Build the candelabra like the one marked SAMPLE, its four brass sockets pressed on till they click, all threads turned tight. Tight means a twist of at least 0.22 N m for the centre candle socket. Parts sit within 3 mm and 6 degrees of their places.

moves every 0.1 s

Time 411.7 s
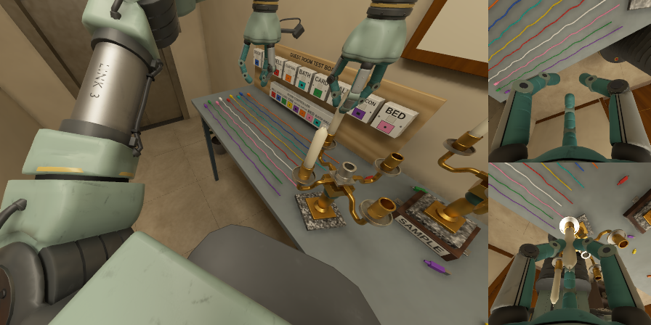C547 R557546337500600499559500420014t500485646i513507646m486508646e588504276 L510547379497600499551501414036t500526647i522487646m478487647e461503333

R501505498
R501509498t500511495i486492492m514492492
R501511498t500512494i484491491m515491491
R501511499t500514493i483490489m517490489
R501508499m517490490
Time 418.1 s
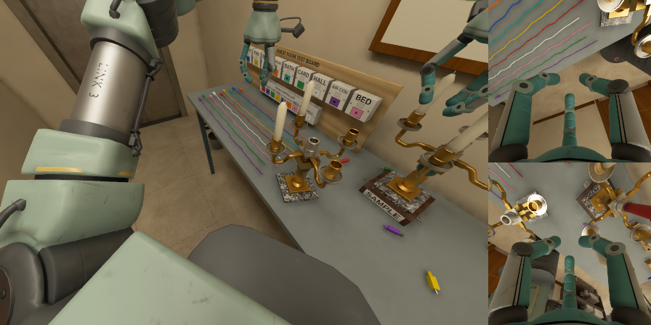C547 R591536320500600501571501430034t500475647i522512646m478512647e607498255 L510546379497600499550501414036t500526647i522487646m478487647e460503334

hold
hold
hold
hold
hold
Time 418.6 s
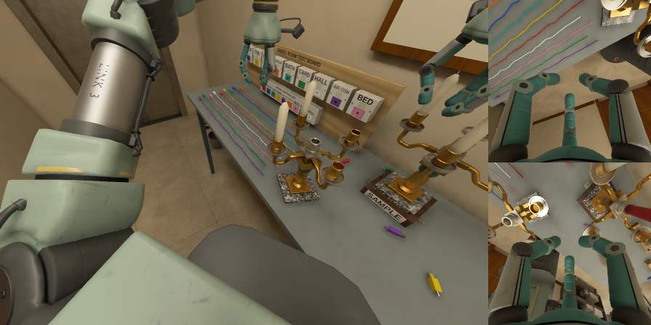C547 R591536320500600500571500430034t500475647i522512646m478512647e608498254 L510547379497600499551501414036t500526647i522487646m478487647e461503332

R500491498
R500481499
R501466497
R504455492
R513456481
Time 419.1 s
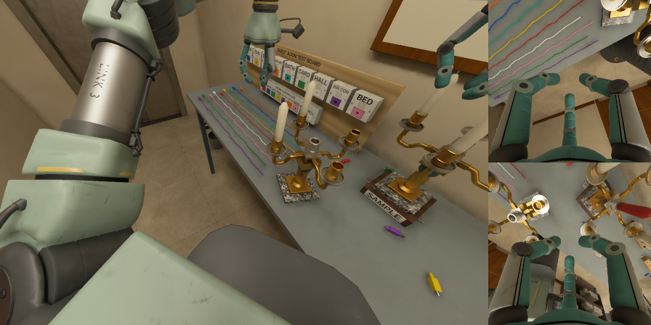C547 R592526319500600500571500430034t500475647i522512646m478512647e603493254 L510547379497600499551501414036t500526647i522487646m478487647e461503332

R523464469
R535478457
R543489448
R548496443
R549499441
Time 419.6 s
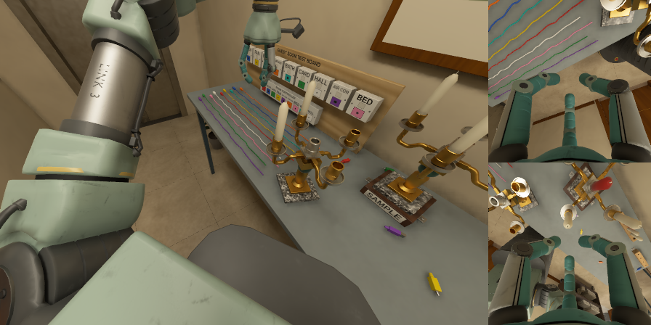C547 R607519302500600501571501429034t500475647i522512646m478512647e607488239 L510547379497600499551501414036t500526647i522487646m478487647e461503333

R549499440
R548500441
R548503443
R548508447
R548519456
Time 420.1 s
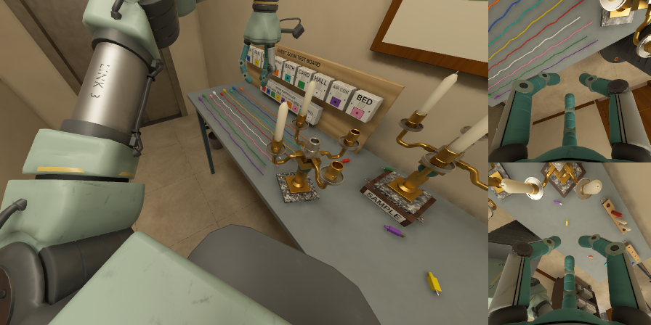C547 R627520280500600501571501430034t500475647i522512646m478512647e617490218 L510547379497600499551501414036t500526647i522487646m478487647e461503333

R547531466
R546543476
R546551483e529539487
R546556486
R546557488
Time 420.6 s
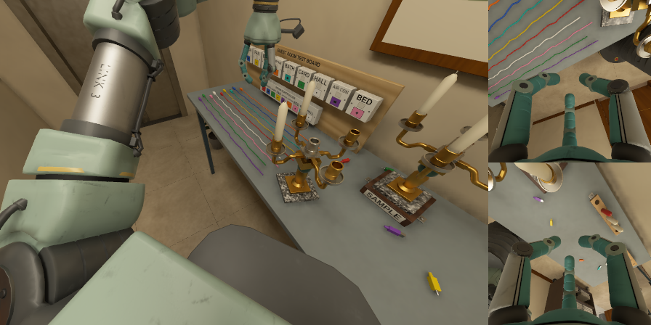C547 R646539271499600500571501430034t500475647i522512646m478512647e626503208 L510547379497600499551501414036t500526647i522487646m478487647e461503333

R545558487
R545557487
R545557487e519541497
R545557488e516539499
R545558488e514538501
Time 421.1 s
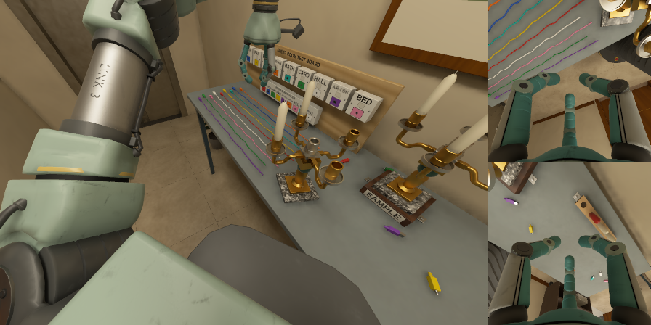C547 R664562267499600500571501430034t500475647i522512646m478512647e634519205 L510547379497600499551501414036t500526647i522487646m478487647e461503333

R546558487
R544556487
R541552488
R533542490
R524530492
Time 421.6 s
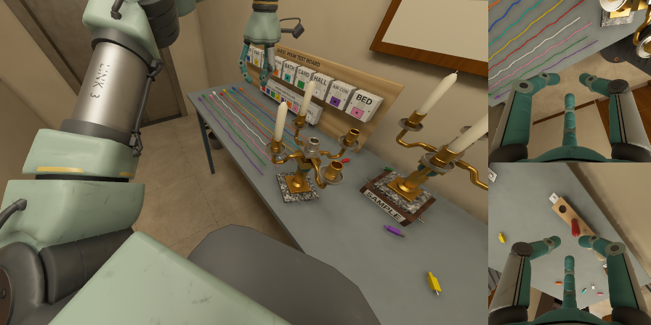C547 R681583262499600500571501429034t500475647i522512646m478512647e638530206 L510547379497600499551501414036t500526647i522487646m478487647e460503333

R514517495
hold
hold
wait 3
R498498500
R497497501
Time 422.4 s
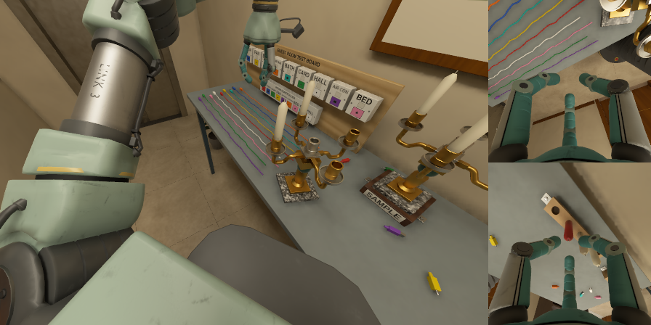C547 R684587262500600500571500429034t500475647i522512646m478512647e639533207 L510547379497600499551501414036t500526647i522487646m478487647e460503333

hold
hold
hold
hold
R498504499
R498512499
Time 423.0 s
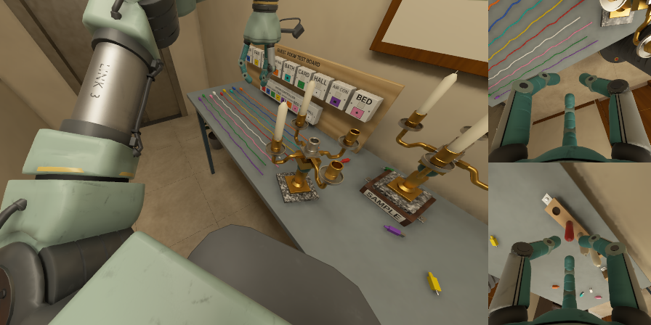C547 R683587262500600500571500430034t500475647i522512646m478512647e639533207 L510547379497600499551501414036t500526647i522487646m478487647e461503333

R498524499
R498533500
R498536499
R498533499
R498524499
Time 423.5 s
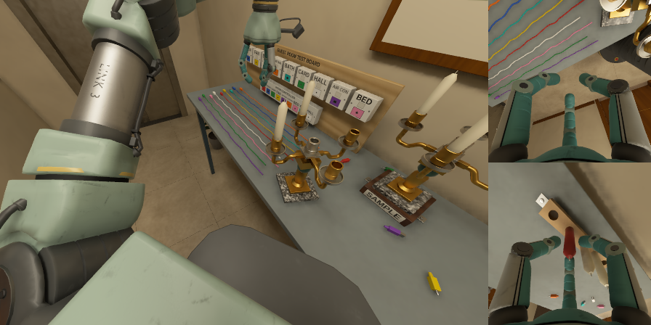C547 R683600262500600500571500430034t500475647i522512646m478512647e640538206 L510547379497600499551501414036t500526647i522487646m478487647e460503333

R498515499
hold
hold
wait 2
Rt500506500i496498500m504498500
hold
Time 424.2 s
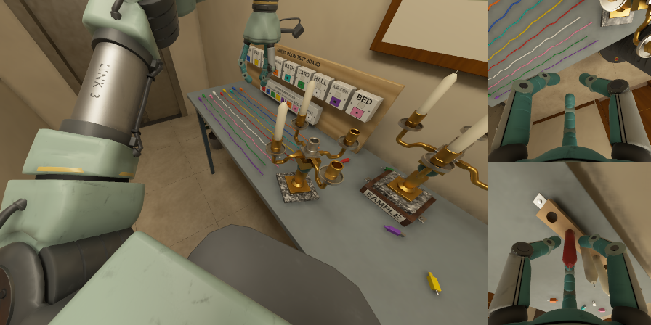C547 R683603262500600500571500429032t500476647i521512646m479512647e640540206 L510547379497600499551501414036t500526647i522487646m478487647e461503333

Rt500506500i496498500m505498500
Rt500506500i496498500m505497500
Rt500506500i496498500m505497500
Rt500506500i496498500m505497500
Rt500506500i496498500m505497500
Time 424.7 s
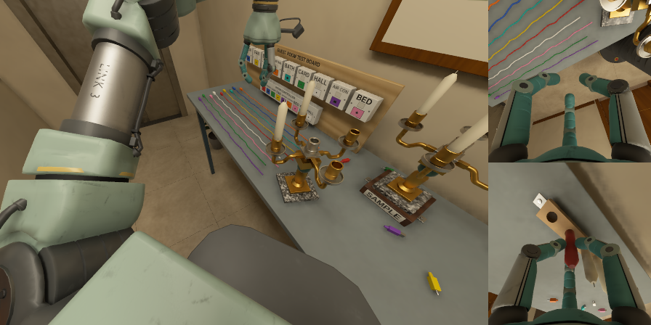C547 R683603262500600500571500429017t500486647i516509647m485509647e640540205 L510547379497600499551501414036t500526647i522487646m478487647e461503333

Rt500504498i496498498m505497498
Rt500509495i488493494m512493493
R499499500t500514491i482489489m518489488
R499497500t500515491i481489488m519489487
R498494500
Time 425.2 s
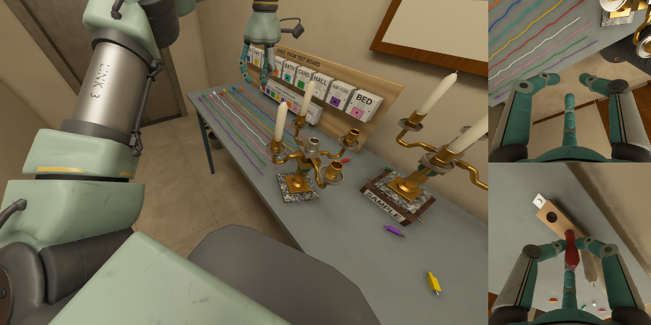C547 R683603262500600500571500429014t500488646i515509646m487508646e640540206 L510547379497600499551501414036t500526647i522487646m478487647e461503333

R498487499m518490489
R497479499
R494471500t500514493
R489465501
R481460503499501500500
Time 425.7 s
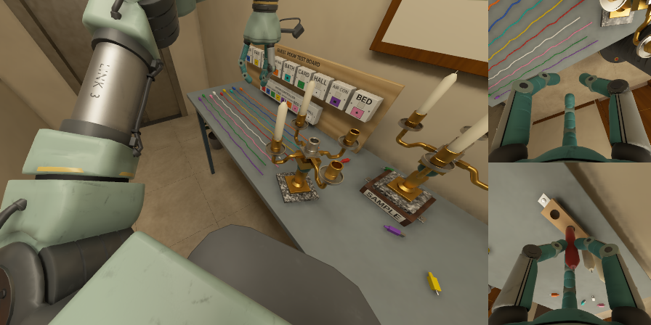C547 R682596262500600501571501429014t500488646i515508646m487508646e639537205 L510547379497600499551501414036t500526647i522487646m478487647e460503333

R473456504
R465451506500502500500
R459447507500502499500
R455444507500503500500
R452443508
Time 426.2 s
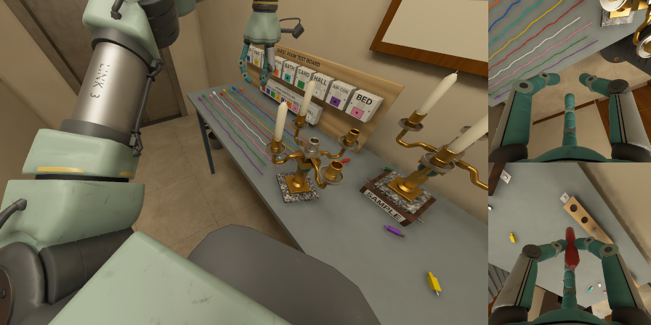C547 R670577265500600500569500428014t500488646i515508646m487508646e638529202 L510547379497600499551501414036t500526647i522487646m478487647e461503333

R450443509500503500500
R448445510
R446448511500502500500
R444451512
R442457514500502500500
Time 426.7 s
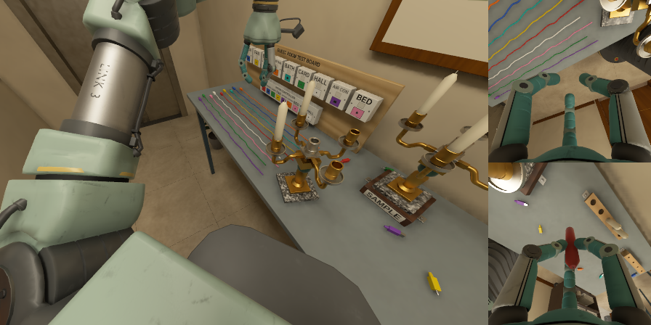C547 R650556269501600501567500426014t500488646i515508646m487508646e634519203 L510547379497600499551501414036t500526647i522487646m478487647e461503333

R441462516
R439469519
R437475522
R434481525500499501500
R433486527
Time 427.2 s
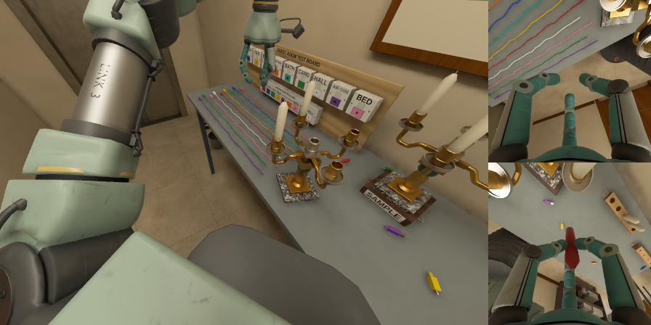C547 R626544277501600500566500425014t500488646i515508646m487508646e631510211 L510547379497600499551501414036t500526647i522487646m478487647e461503333

R432490529
R431493530
R431496531500499501500
R432498532
R434499533500498500500
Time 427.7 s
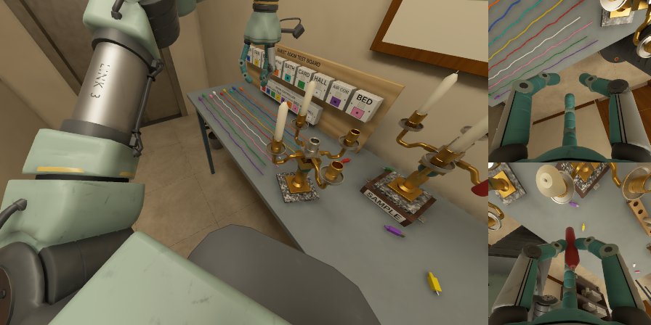C547 R600542289500600500567500426014t500488646i515508646m487507646e626505228 L510547379497600499551501414036t500526647i522487646m478487647e461503333

R436501534m518491489
R436502536
R437503537500499501500
R437503538500498501500
R438504539
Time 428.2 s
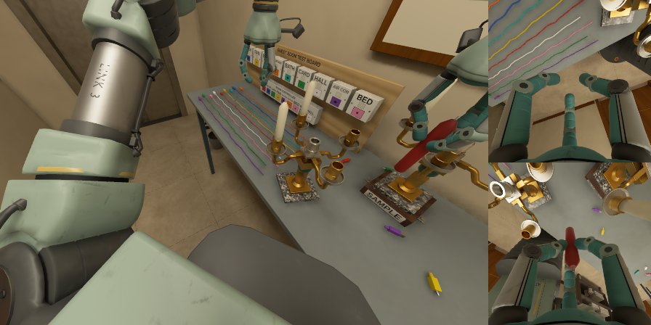C547 R575543304501600499569499427014t500488646i515508646m487508646e615503250 L510547379497600499551501414036t500526647i522487646m478487647e461503333

R439505540501498501500
R441505539
R445505537501498501500
R451505533
R460504527
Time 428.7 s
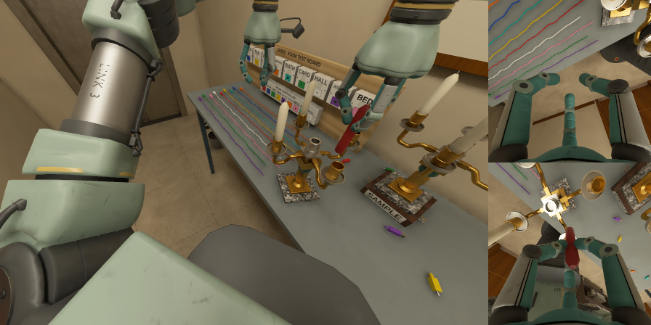C547 R553545320500600500570500429014t500488646i515508646m487508646e598502268 L510547379497600499551501414036t500526647i522487646m478487647e461503332

R471503520501499500500
R482501512
hold
R497500501
hold
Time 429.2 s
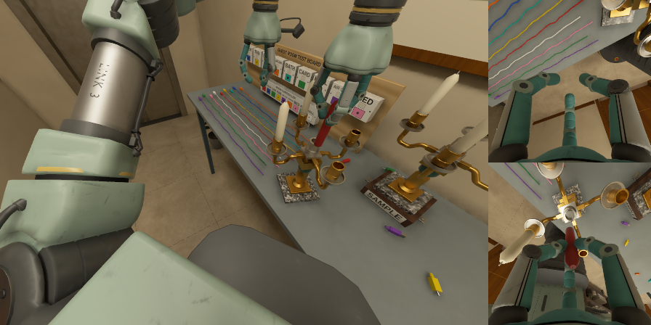C547 R545546325500600500571500429014t500488646i515508646m487508646e590503274 L510547379497600499551501414036t500526647i522487646m478487647e461503332

hold
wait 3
R501499497
R502499497
R502499497
hold
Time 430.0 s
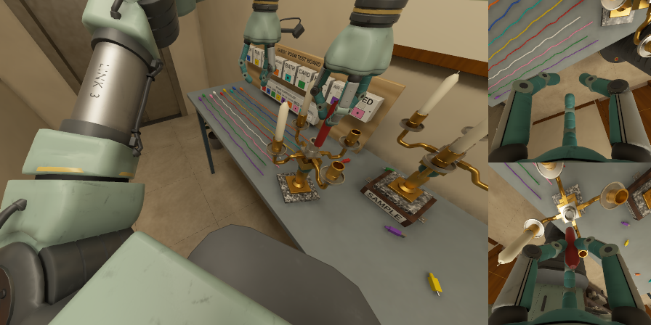C547 R545546325500600500571500430014t500488646i515508646m487508646e591503274 L510547379497600499551501414036t500526647i522487646m478487647e461503332

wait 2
R501499502
R501500506499500499500t501513493i480490488m519492489
R502501513499500498500
R503502519498500497500
R503504519
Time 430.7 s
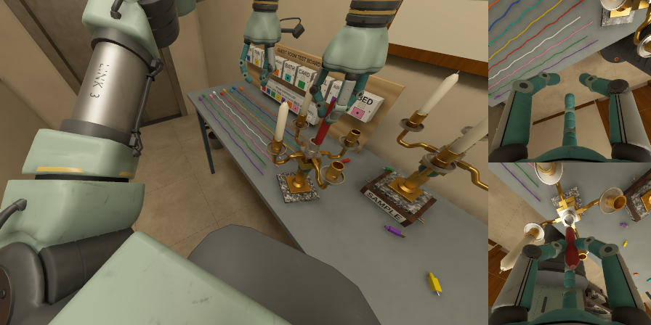C547 R546547329502600499571498430014t500488646i515508646m487508646e587503275 L510547379497600499551501414036t500526647i522487646m478487647e461503333

R502506516499500498500
R501507509
R501508503
R501507500
R501505498
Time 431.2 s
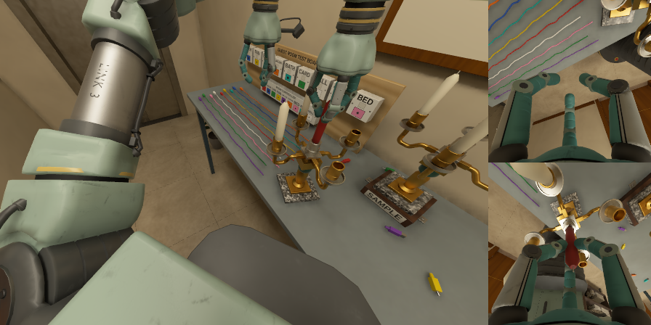C547 R546550333503600498571496430014t500488646i515508646m487508646e585504278 L510547379497600499551501414036t500526647i522487646m478487647e461503332

R501503498
hold
hold
hold
R500502499
R500505498
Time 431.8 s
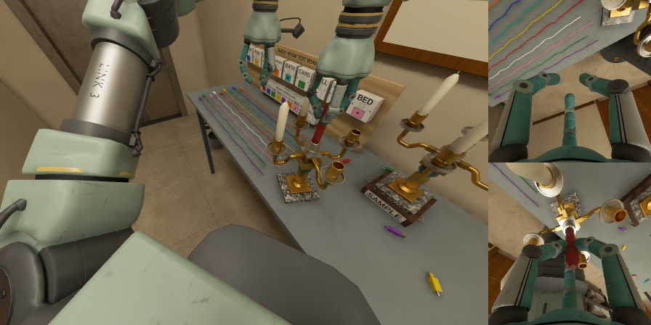C547 R546551333503600498571496430014t500488646i515508646m487508646e585505278 L510547379497600499551501414036t500526647i522487646m478487647e461503332

R500508498
R501510498
R501509498
R501507499
R500504499
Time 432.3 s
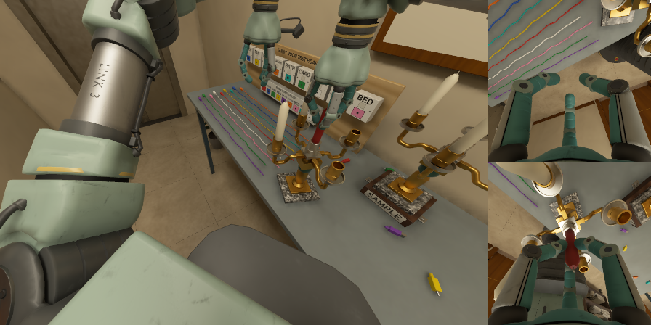C547 R546554333503600498571496430014t500488646i515508646m487508646e586507279 L510547379497600499551501414036t500526647i522487646m478487647e461503332

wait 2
Rt501509495i485492491m514493492
Rt500503499i495497498m505498498
Rt500499500i501500500m499500500
Rt500498500i502501500m498501500
Rt500497500i503502500m498502500
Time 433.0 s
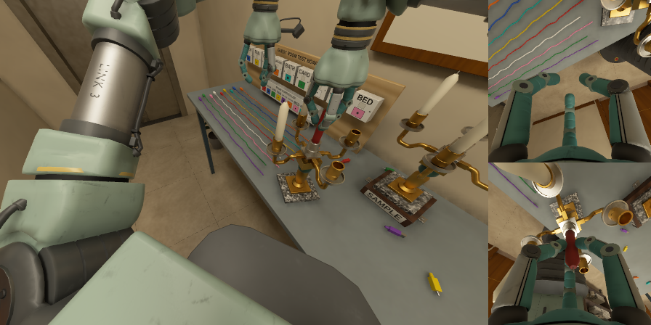C547 R546555333503600498571496430017t500486646i517509646m485509647e586507279 L510547379497600499551501414036t500526647i522487646m478487647e461503333

Rt500496500i503502500m497502500
R501499498t500490500i507504500m493504500
Ri504502500m494503500
Ri502501500m496502500
hold
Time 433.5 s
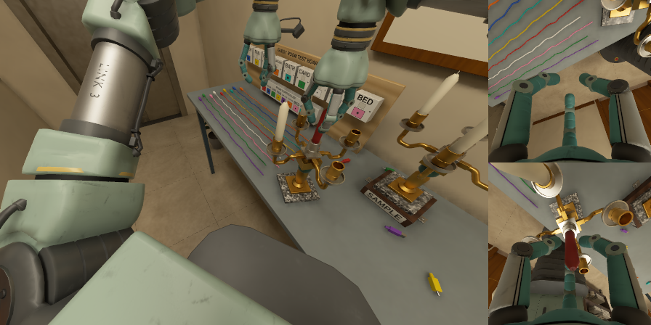C547 R546555333503600498571496430034t500475646i522512646m479513647e587507279 L510547379497600499551501414036t500526647i522487646m478487647e461503332

hold
R500498498
R500495498
R500486498
R501474497
R506460494500502500500
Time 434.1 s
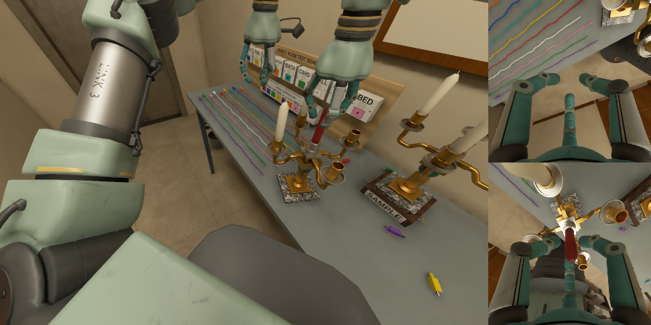C547 R546551333503600498571496430033t500475646i522512646m479513647e585505278 L510547379497600499551501414036t500526647i522487646m478487647e461503332

R513450489500504500500
R525446481500508500500
R536447473500512500500
R545450467500515500500
R549453464500517500500
